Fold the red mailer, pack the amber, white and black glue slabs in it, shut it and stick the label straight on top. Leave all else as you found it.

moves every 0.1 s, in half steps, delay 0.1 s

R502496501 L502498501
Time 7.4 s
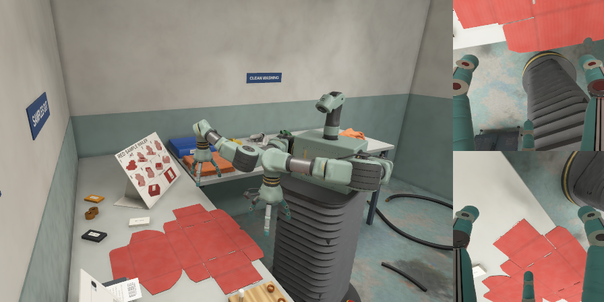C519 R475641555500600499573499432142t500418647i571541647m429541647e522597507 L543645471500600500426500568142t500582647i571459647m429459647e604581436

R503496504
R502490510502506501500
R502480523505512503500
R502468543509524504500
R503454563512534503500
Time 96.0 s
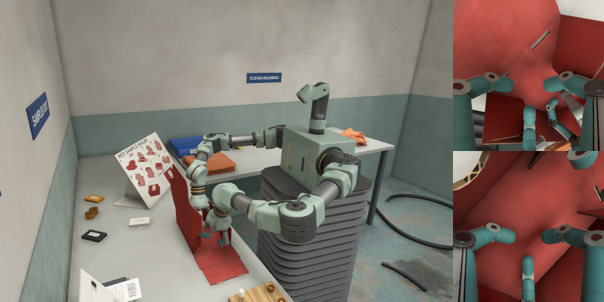C519 R475673495506594467425483437040t500472633i524514632m475514633e484606582 L492667474481594530403487480044t500531633i526485633m473486632e550603405

Lm500498500
Rm491505506
Rt500491506 Lm500498500
hold
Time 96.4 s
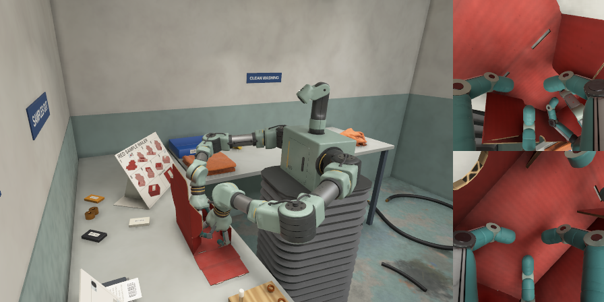C519 R475673495506594467424483437040t500472633i524514632m475513633e484606582 L492667474482594529403487480045t500531633i526485633m473486632e550603406

Rm492505506
Lm500498500
hold
hold
Lt500501500i499500500m501500500
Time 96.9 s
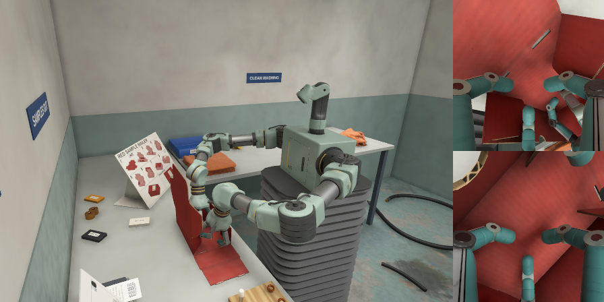C519 R475673495506594467424483437040t500472633i524514632m475513633e484606582 L492667474482594529403487480045t500531633i526485633m473484633e550603406

Rt500491505m493506506 Lt500499499i496502498m504502498
L498502499t500497499i494503497m506504497
hold
Rt500492505 Lt500498499i498501499m503502499
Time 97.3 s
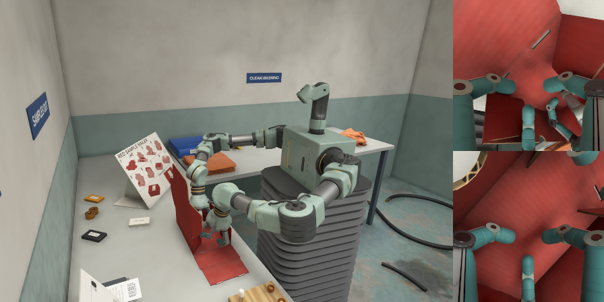C519 R475673495506594467424483437040t500472633i524514632m475513633e484606582 L492667474482594530403487480038t500529632i522487631m477487631e550603406

Lt500499500i501500501m500500501
Li502499501m498498501
Lt500501501i503499502m497498502
Rm494507506 Li503498501
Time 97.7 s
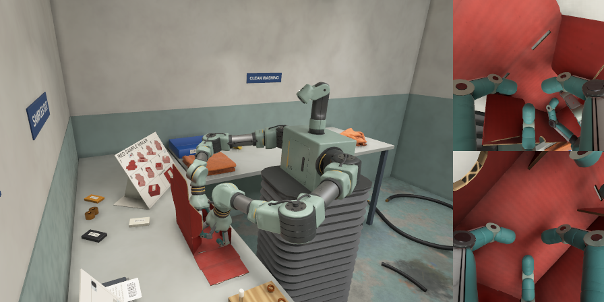C519 R475673495506594467424483437040t500472633i524514632m475513633e484606583 L492667474482594530403487480036t500528632i522487631m478488631e550603406

Lm498498501
L498486495t500501500
L495466487t500501500
L490442471i501500500m499499500
